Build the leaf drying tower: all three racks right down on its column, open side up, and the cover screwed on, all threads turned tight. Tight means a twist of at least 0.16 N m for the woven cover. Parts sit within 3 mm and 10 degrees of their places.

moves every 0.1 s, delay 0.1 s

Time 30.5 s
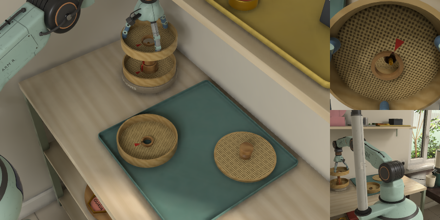C547 R490736556500600500460500592142t500422647i573541646m426542646e433663490

R499526502
R501522500i510510492
R501516499m496503498
R500508500i509510493
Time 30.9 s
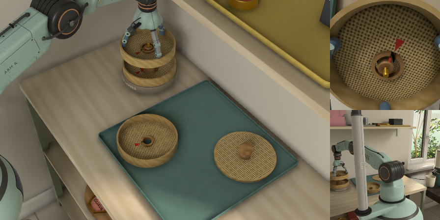C547 R489746558500600500455500589142t500423647i574541646m426543644e434668492

hold
R500500500m495502498
hold
hold
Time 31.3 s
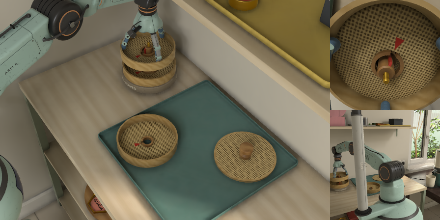C547 R489748558500600500455500589142t500422647i573544645m428543645e434669492

Rt500492497
Ri510506494
hold
R501500500
R502502500499501501500i510505494m493502497
R502504500
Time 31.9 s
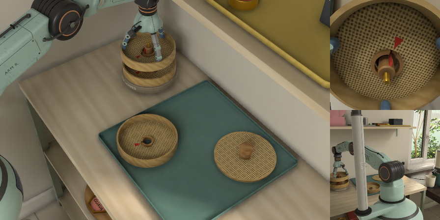C547 R490748558500600500455500589142t500421647i573544645m428542646e434669492

R502505500i510505495
R501505500
R500508500t500494498m492503496
R500511500
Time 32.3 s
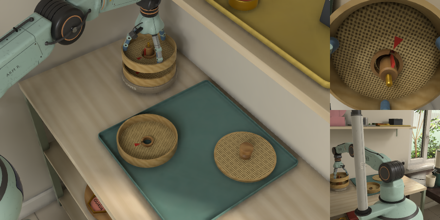C547 R490750558499600499456500590142t500421647i573543645m428542646e435673493

R500513500
R500511500
R500512499
R500511500i509505494m491503495
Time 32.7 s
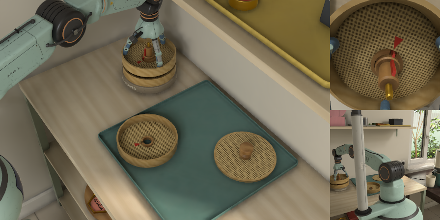C547 R490755558499600499456500590142t500421647i573543645m428542646e435675493

R500508500i509504494
R500504500
Ri509504495
Rm490503496
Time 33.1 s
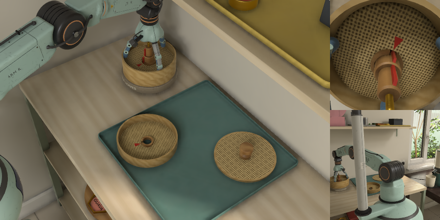C547 R490758558499600499456500590142t500421647i573543645m428541646e435677493

Rm490504496
Rt500497499i508503497m496501498
Rt500502500i496496501m504498500
R500501500i497498502m505497500
R500498500t500502500i496498502
